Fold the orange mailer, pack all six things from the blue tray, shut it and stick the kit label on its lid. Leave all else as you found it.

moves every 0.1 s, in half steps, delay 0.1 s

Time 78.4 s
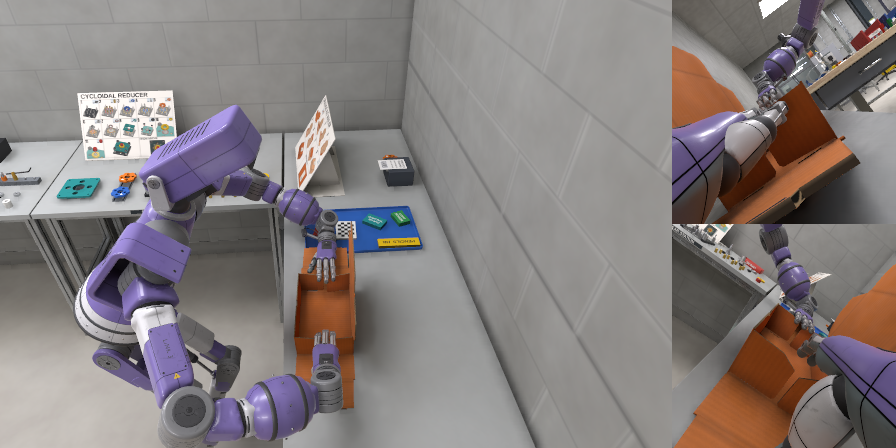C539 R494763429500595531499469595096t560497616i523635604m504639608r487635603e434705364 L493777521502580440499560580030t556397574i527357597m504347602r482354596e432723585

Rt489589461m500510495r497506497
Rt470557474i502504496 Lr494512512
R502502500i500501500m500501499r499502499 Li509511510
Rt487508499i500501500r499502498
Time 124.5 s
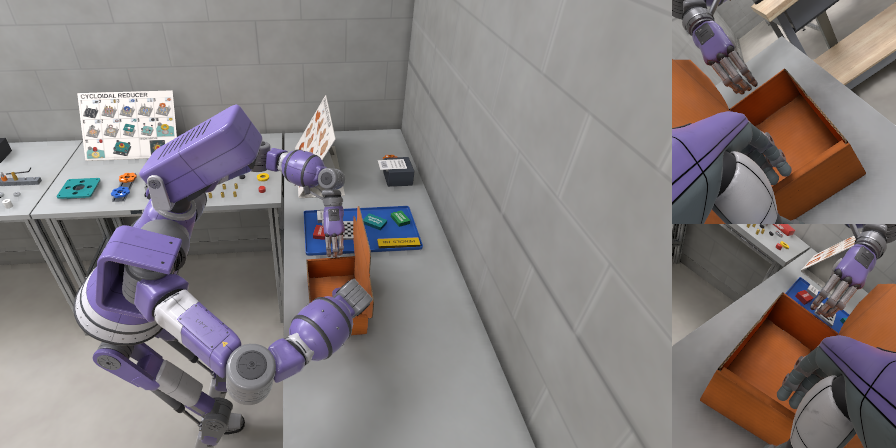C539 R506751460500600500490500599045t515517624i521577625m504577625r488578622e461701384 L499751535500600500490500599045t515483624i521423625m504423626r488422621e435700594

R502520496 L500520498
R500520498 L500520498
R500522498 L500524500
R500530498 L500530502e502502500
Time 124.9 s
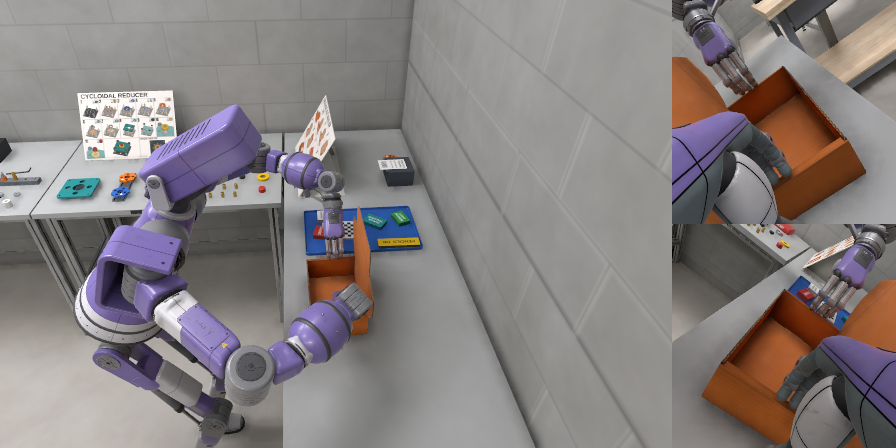C539 R506753460501600501490499599045t515516624i521576625m504576624r488578622e460702384 L499753534501600499490501599044t515483624i521424625m504425624r488422621e436701594

R500536498m500502502 L500534502
R500538496i501502501 L500538504i500498501m500497502
Rm500504503 Li500497501m500496503
Ri501504501 Li500496501m500494504
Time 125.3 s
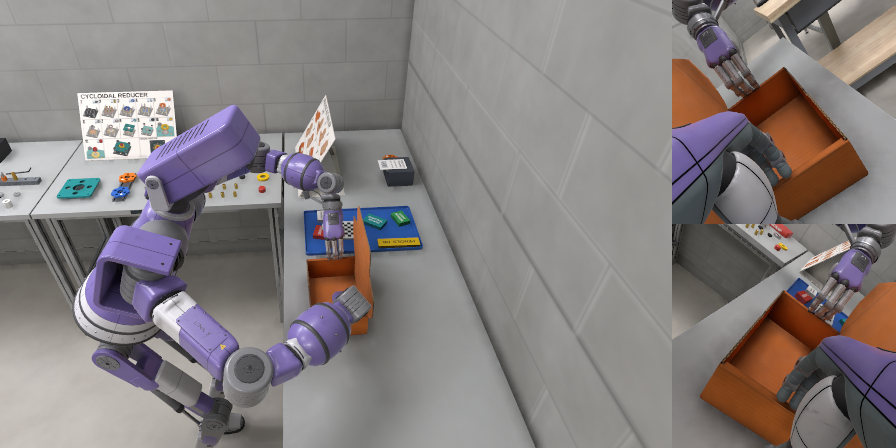C539 R506754460502600503490497599043t515516624i521575625m504574623r488578622e460704384 L499754533502600497490503599043t515483625i521426625m504426623r488422621e436701594

Rm500505504 Li500495501
Rm499506504 Lm500493504
R500532496i501505502m499506505 L500532506i500495501m500492505
R500514494m499507505 L500514506i500494501
R498492490492502504500i501506502m499508505e502482494 L498492506508498504500m500491505
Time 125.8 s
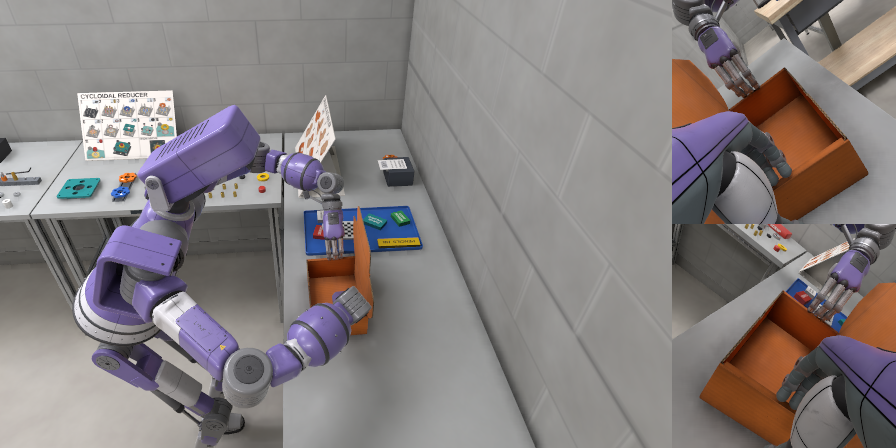C539 R506753460501600503490497599045t515516624i521577626m504576624r488578622e460703384 L499753534501600497490503599045t515483625i521423625m504425624r488422621e435701594

R489474470492510502500e485472471 L494474510506486504500m500492505
R476456447496520500500i499499499e462466446 L489458516504474502500i500502500
R463446420498532500500i499497499m500498499e433462423 L481450525504462500500m500503499
R456448400500540502500m501495498e410460414 L477452531502454500500i500503500m500506497
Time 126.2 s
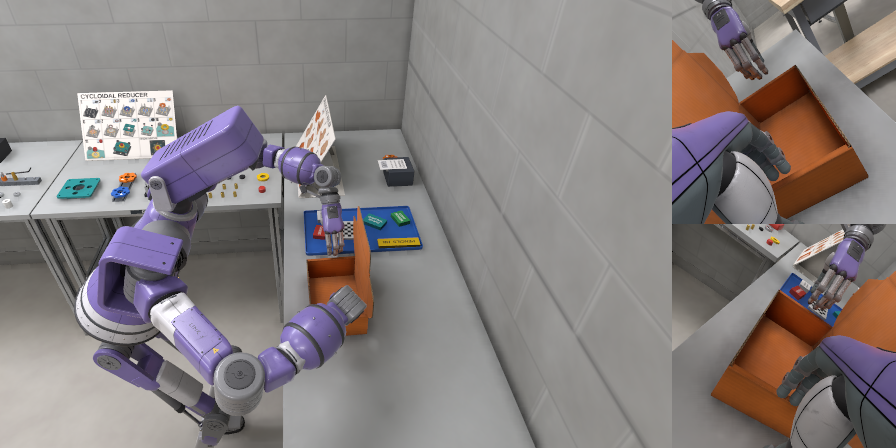C539 R502746450500600500503500600049t515516624i521579626m503582628r488578622e452697374 L497746537500600500473500596049t515483625i521421626m504417628r488422621e430696598

R453450388500546502500m501495497e390460415 L477456535500448500500
R451452384500548500500e379456423 L477458535500444500500
R451456390498544500500e381452439 L477460535500446500500
R451458390500544502500 L477462535500448502500
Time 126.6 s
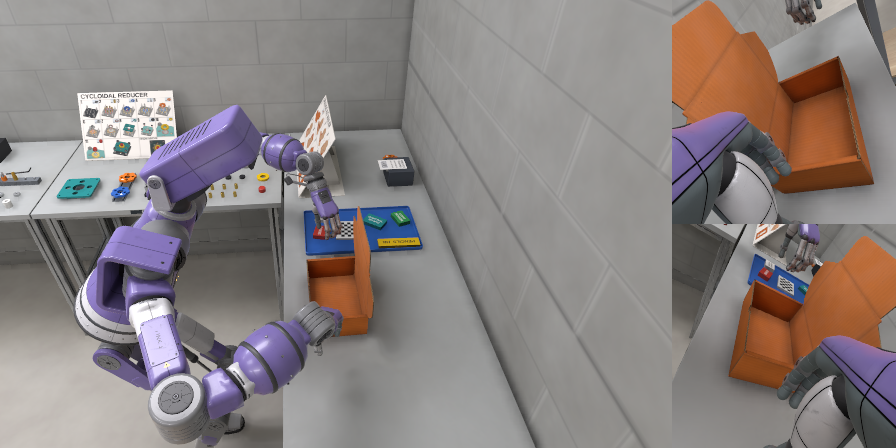C539 R492736426501600500536500593046t515516624i521578626m504577625r488578622e428688358 L492737544500600500439500580046t515483625i521423626m504422626r488422621e416687603

R453456390500544502500 L477462535498448502500
R451454386500546502500 L477460535500446500500
R449454386500546502500 L475458535500444500500
R449454384500546502500 L476458537500444500500
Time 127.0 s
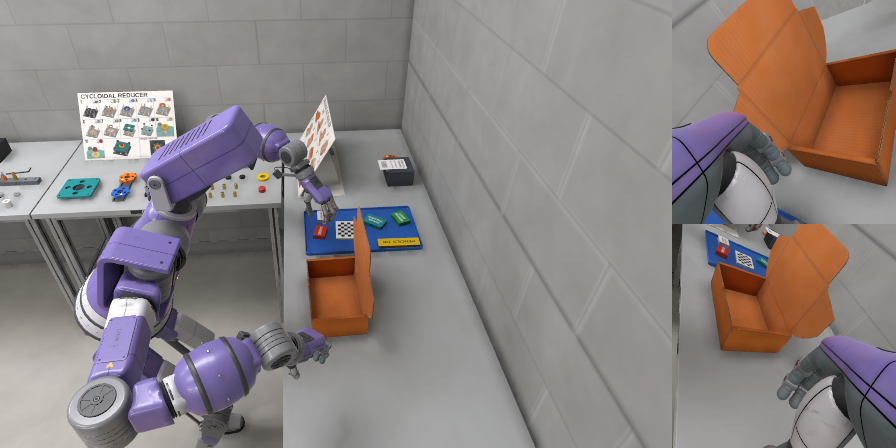C539 R482726403500600500564500577046t515516624i521578626m504577625r488578622e401679352 L487729552500600500414500551046t515483625i521423626m504422626r488422621e404680605

R451456388500546500500 L478460537500444500500
R455456392498544500500 L477462535500446502500
R464466415498534502500e429486515 L479466531500452502500
R476478445500522502500e456498510 L483472525500462500500
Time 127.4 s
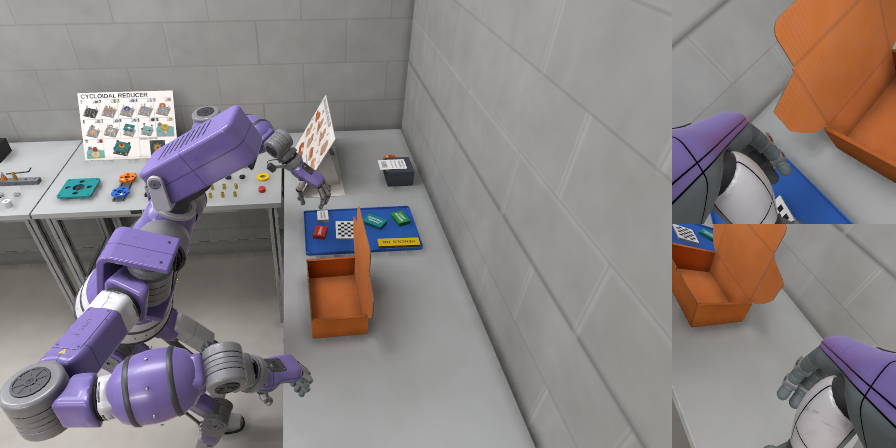C539 R473717382500600500584500555046t515516624i521578626m504577625r488578622e381673355 L482721559500600500401500515046t515483625i521423626m504422626r488422621e396675605

R489492474500512500500 L493484514500478500500
R498498490
hold
hold
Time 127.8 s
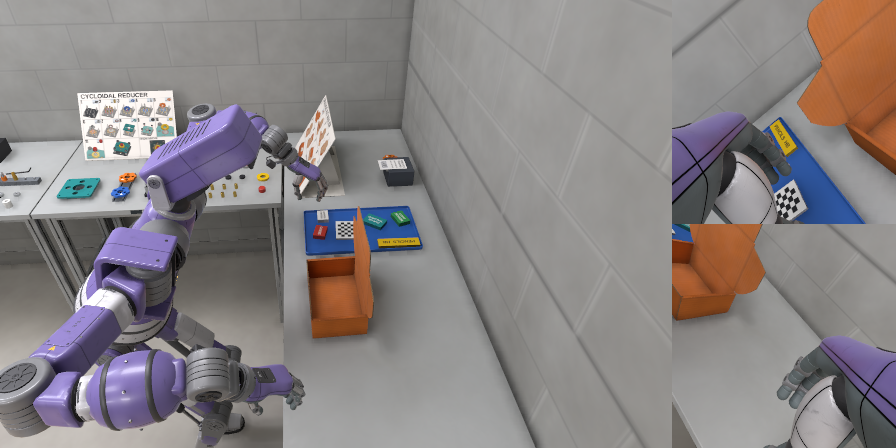C539 R471716379501600500587500550046t515516624i521578626m504577625r488578622e378673356 L481719561500600500400500505046t515483625i521423626m504422626r488422621e394674605

R500500500
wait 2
R502498500
hold
R500500500
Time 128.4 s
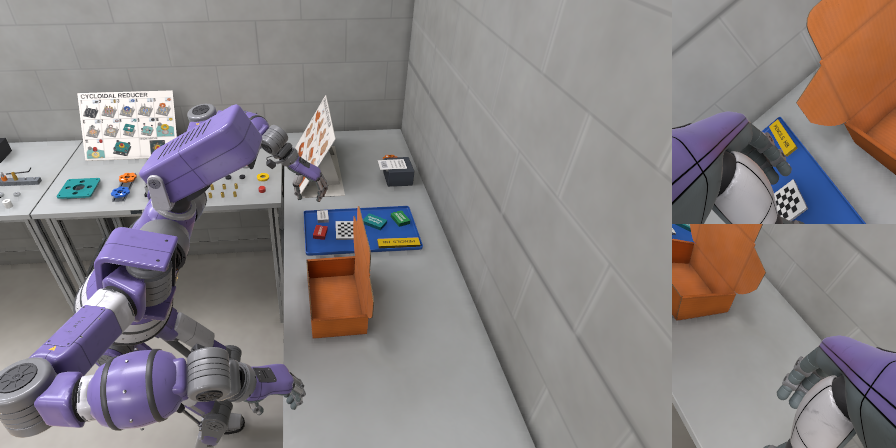C539 R471716379500600500586500550046t515516624i521578626m504577625r488578622e379673356 L481719561500600500400500506046t515483625i521423626m504422626r488422621e395674605

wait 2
Lt500501500i500499500
Lt500507501i500492501m500496500r500506499
Lt500517501i501481501m501486501r501525487
Lt500524499i502479499m502477500r502536467
Lt501522497i502481497m502476499r502531453
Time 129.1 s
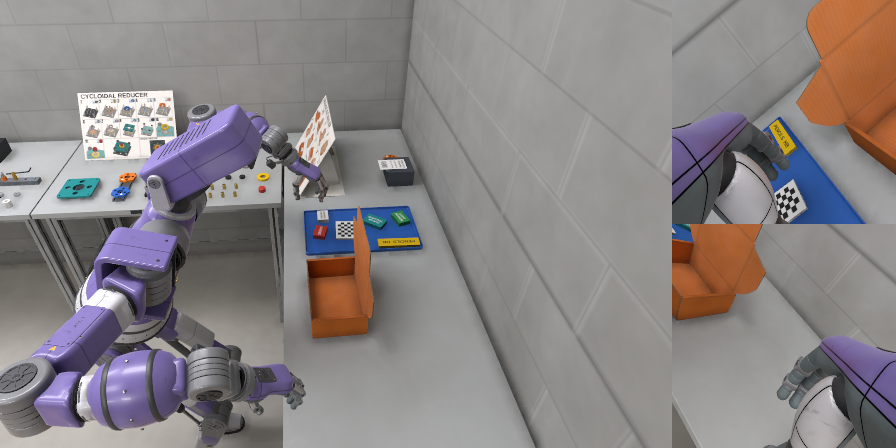C539 R471716379500600500586500550046t515516624i521578626m504577625r488578622e379673356 L481719561500600500400500506076t514498626i522406627m505410627r488446608e395674605

Li502488498r501513461
Lr501502477
hold
Lt500501500m500499500r500500496
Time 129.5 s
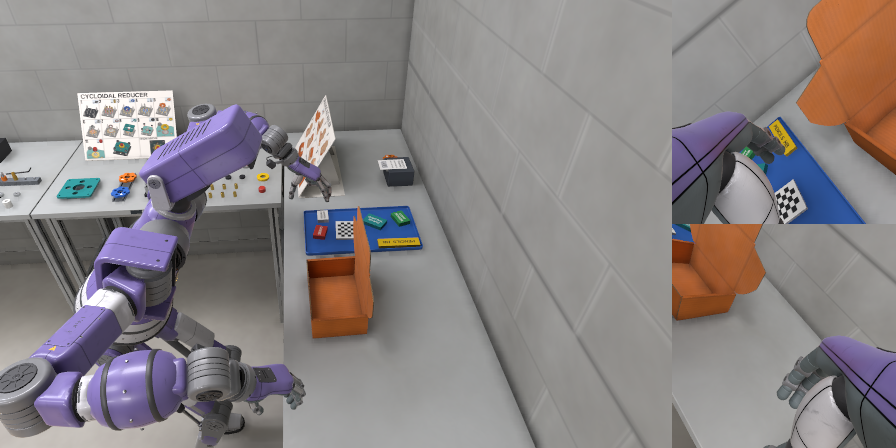C539 R471716379500600500586500550046t515516624i521578626m504577625r488578622e379673356 L481719561500600500400500506096t515512623i524394624m506394625r490460568e395674605

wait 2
Rt500498501i500502501m500501501
Rt500491501i501511501m500507501r500491498
Rt500481501i502519501m501517502r501473482
Rt500476499i502520499m502525500r502465462
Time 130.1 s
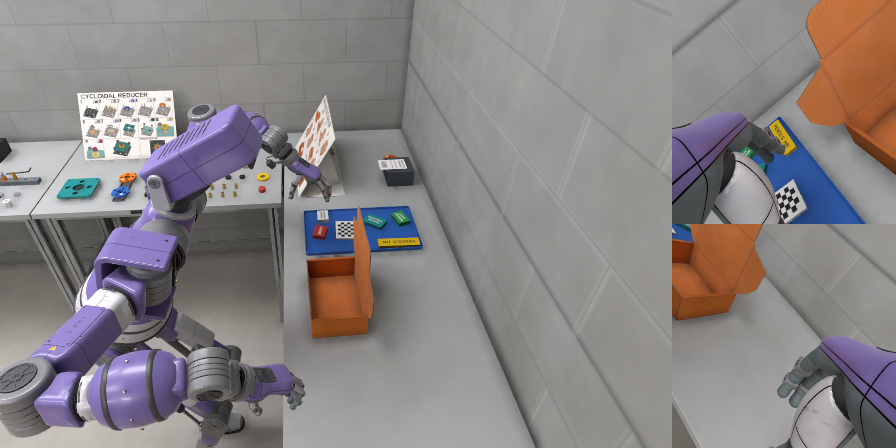C539 R471716379500600500586500550064t515508625i522588627m504584626r488567618e379673356 L481719561500600500400500506096t515512623i524394624m506394625r490460566e395674605

Rt500480498i502517497m502522499r502473451
Ri501510497r502489463
hold
Rr500500494
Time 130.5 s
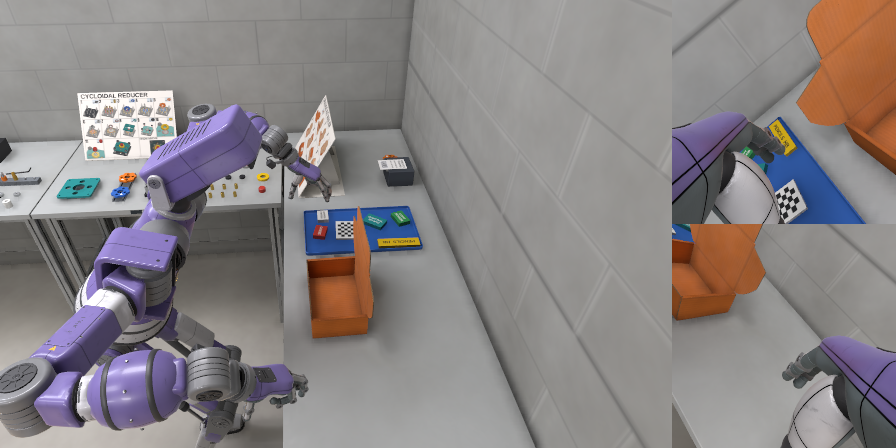C539 R471716379500600500586500550096t515488623i524605624m506605625r490540568e379673356 L481719561500600500400500506096t515512623i524394624m506394625r490460566e395674605

Rm500501500r500500498
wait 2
B500504496
B501510490
B501517483
